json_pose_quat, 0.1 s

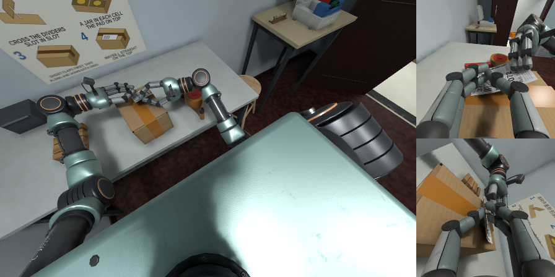R 565 -33 167, 34 93 -16, 51 -4 86, 0, tips 0 -8 145, 12 6 146, -12 5 147. L 634 0 163, 9 -97 -24, -100 -9 0, 0, tips 0 6 145, 12 -3 146, -12 -3 146. Base. Camera 106 -34 589, 36 -24 -90, -54 -84 0
{"right": {"position": [0.565, -0.033, 0.167], "rotation": [0.050, -0.319, -0.691, -0.646], "gripper": 0.000, "thumb": [0.000, -0.008, 0.145], "index": [0.012, 0.006, 0.146], "middle": [-0.012, 0.005, 0.147]}, "left": {"position": [0.634, 0.000, 0.163], "rotation": [0.416, 0.581, -0.532, 0.454], "gripper": 0.000, "thumb": [0.000, 0.006, 0.145], "index": [0.012, -0.003, 0.146], "middle": [-0.012, -0.003, 0.146]}, "base": [0.000, 0.000, 0.000]}

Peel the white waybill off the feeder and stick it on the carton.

{"right": {"thumb": [0.000, -0.001, 0.141], "index": [0.012, 0.000, 0.143], "middle": [-0.012, -0.001, 0.144]}, "left": {"position": [0.632, -0.012, 0.155], "thumb": [0.000, 0.004, 0.145], "index": [0.012, -0.002, 0.145], "middle": [-0.012, -0.001, 0.146]}}
